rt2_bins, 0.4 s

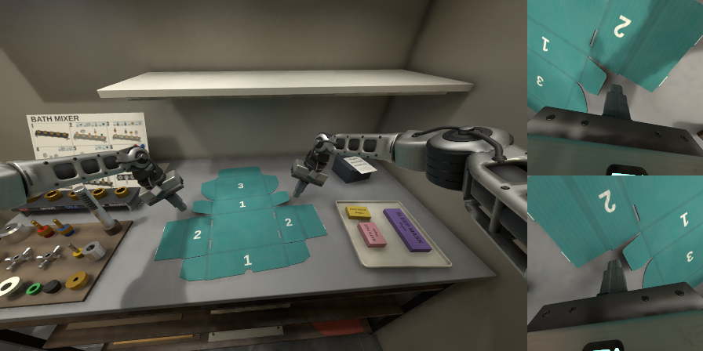R 569 -195 844, -1 33 -94, 24 92 32, 0. L 559 203 844, 1 -33 -94, -28 90 -32, 0. Base. Head -8 38. Camera 126 -12 1291, 78 -11 -62, -14 -99 0

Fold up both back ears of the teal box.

0 127 139 115 135 127 130 255 128 117 114 121 127 126 255 128 128 128 128 128
